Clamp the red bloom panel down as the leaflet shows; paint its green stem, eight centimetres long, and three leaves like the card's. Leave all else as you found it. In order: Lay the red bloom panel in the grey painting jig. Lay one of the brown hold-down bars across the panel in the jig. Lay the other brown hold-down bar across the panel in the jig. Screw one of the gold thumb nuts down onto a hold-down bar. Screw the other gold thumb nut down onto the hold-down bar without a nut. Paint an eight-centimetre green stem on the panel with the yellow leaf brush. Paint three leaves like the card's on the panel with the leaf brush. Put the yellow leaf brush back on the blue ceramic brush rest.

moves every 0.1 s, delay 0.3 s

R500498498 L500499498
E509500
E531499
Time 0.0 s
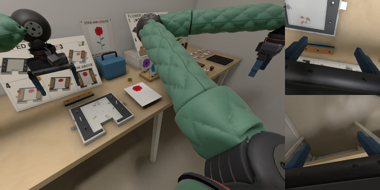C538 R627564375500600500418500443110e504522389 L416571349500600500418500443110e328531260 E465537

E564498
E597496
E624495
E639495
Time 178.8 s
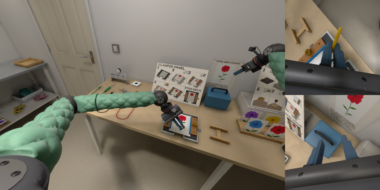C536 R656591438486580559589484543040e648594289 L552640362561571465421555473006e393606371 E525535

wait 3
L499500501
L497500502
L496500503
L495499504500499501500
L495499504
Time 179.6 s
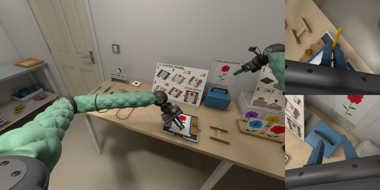C536 R656591438486580559589484543040e648594289 L552640362561571465421555473006e393606371 E525535

L495499504
L496500503
L496499503
L496499504
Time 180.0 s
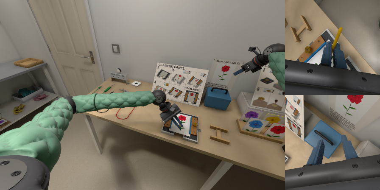C536 R656591438486580559589484543040e648594289 L550640364561571465421555473006e391606370 E525535

L496499503
L498500501
L499500500
hold
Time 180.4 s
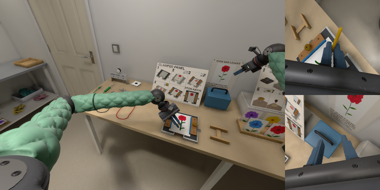C536 R656591438486580559589484543040e648594289 L549640366561571465421555473006e390605370 E525535

hold
L500499499
hold
L500498499
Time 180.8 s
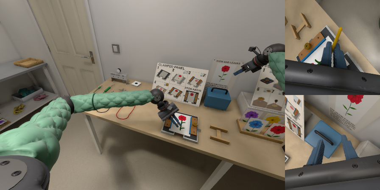C536 R656591438486580559589484543040e648594289 L548640366561571465421555473006e389605370 E525535

L500495499
L500488499
L499481499
L494474502502501501500
L486470508503501502500
L471473517506502504500
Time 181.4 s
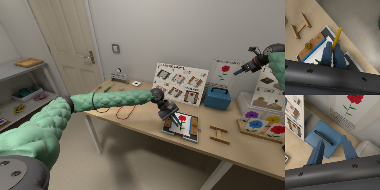C536 R656591438486580559589484543040e648594289 L548638366561571465421554472006e389604370 E525535

L457478525508504506500e477473498
L448483531510505507500
L444488535511505508500
L442494536511505509500
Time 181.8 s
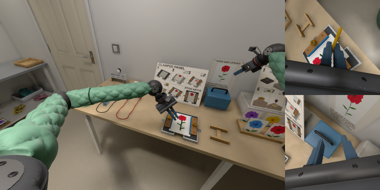C536 R656591438486580559589484543040e648594289 L541627370558575468419553476006e384597370 E525535

L442497536512504508500
L442499536512504508500e473482486
L443501535512505508500e475483486
L442503537512505508500
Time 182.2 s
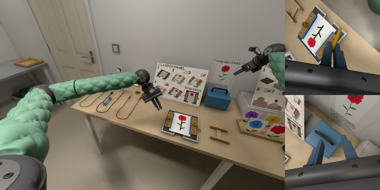C536 R656591438486580559589484543040e649594289 L518622385548585477412547490006e370586366 E525535

L443506536512504507500
L442507537513504507500
L443508536513505507500
L443509536513505507500e482492484
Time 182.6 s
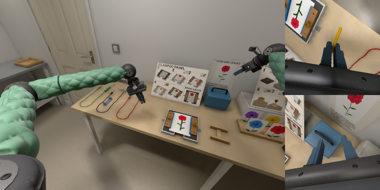C536 R657591438486580559589484543040e649594289 L494623401537592489407538504006e357578357 E525535

L443511536513504506500e483491484
L445513535513504506500
L445515536513505506500
L445517536513505506500
